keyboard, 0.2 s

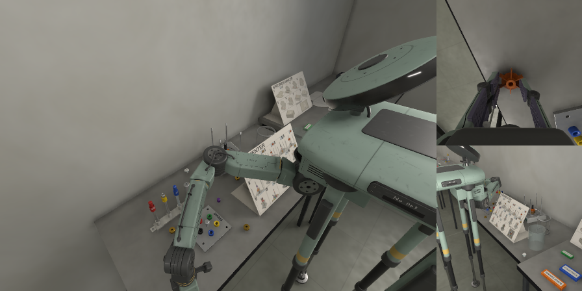R -130 831 245, 0 100 0, -42 0 91, 39. Base. Camera 862, -3 61 79, 100 4 0

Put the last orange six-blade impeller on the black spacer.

> r10 w1 x14
